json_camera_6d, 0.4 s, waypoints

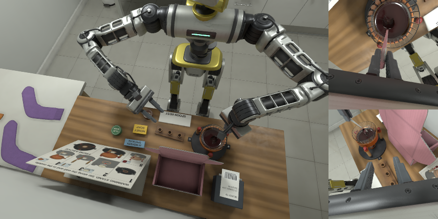R -29 23 693, 69 63 35, -56 77 -30, 42. L 270 82 701, 10 37 92, -50 -78 37, 12. Base. Camera 889, -6 -40 -91
{"right": {"position": [-0.029, 0.023, 0.693], "rotation": [0.457, -0.012, -0.889, -0.559, 0.773, -0.298], "gripper": 0.042}, "left": {"position": [0.270, 0.082, 0.701], "rotation": [-0.863, 0.495, -0.103, -0.495, -0.785, 0.373], "gripper": 0.012}, "base": [0.000, 0.000, 0.000]}

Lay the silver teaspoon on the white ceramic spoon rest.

{"right": {"position": [-0.028, 0.023, 0.693], "rotation": [0.458, -0.013, -0.889, -0.559, 0.773, -0.299], "gripper": 0.042}, "left": {"position": [0.292, 0.056, 0.711], "rotation": [-0.863, 0.494, -0.107, -0.496, -0.784, 0.375], "gripper": 0.000}, "base": [0.000, 0.000, 0.000]}
